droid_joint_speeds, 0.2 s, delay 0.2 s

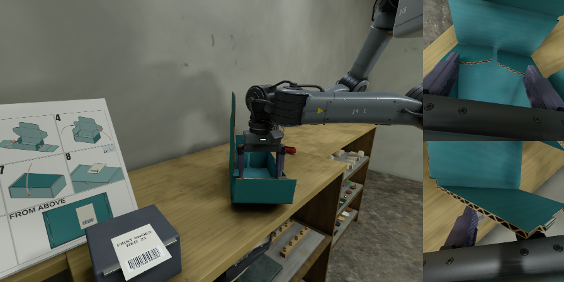R joints 7 27 -41 90 1 -39 91, 535 -151 71, 69 16 -70, 42 70 58, 50. L joints 6 -6 5 90 -41 -99 -40, 453 189 92, -1 -1 -100, 97 24 -2, 94. Torso joints 718. Base. Camera 416 757 349, 29 -92 -28, -95 -30 -1

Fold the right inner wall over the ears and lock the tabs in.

[0.07, -0.13, -0.28, 0.09, 0.34, -0.22, -0.12, 0.47, 0.00, 0.00, 0.00, 0.00, 0.00, 0.00, 0.00, 0.00, 0.000, 0.000, 0.000, 0.00]
